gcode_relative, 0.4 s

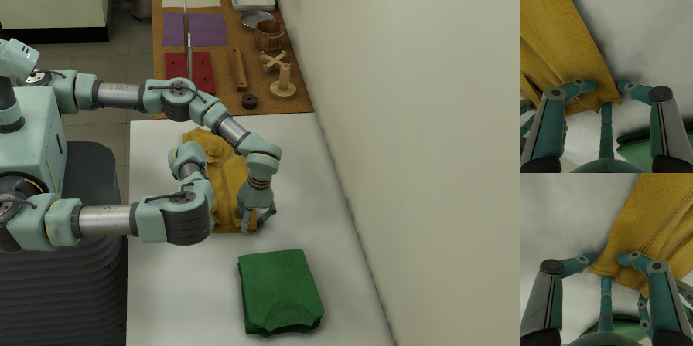R 444 -33 818, 13 0 -99, 99 -1 13, 39, tips 0 -27 146, 24 14 146, -24 14 146. L 577 -44 817, -10 -1 -100, 100 0 -10, 40, tips 0 28 146, 24 -13 146, -25 -14 146. Base. Camera 382 -1010 1995, 15 69 -71, 99 -15 6

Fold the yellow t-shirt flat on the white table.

T1 G91 G1 X0.0 Y0.0 Z0.0 A0.0 B0.0 C0.0 S29.6
T1 M100 (thumb) 0.0 4.9 -0.4
T1 M100 (index) -5.2 -1.9 0.0
T1 M100 (middle) 5.1 -2.4 0.1
T2 G91 G1 X0.0 Y0.0 Z0.0 A0.0 B0.0 C0.0 S29.5
T2 M100 (thumb) 0.0 -6.9 0.0
T2 M100 (index) -5.2 2.8 -0.2
T2 M100 (middle) 4.9 2.3 0.0
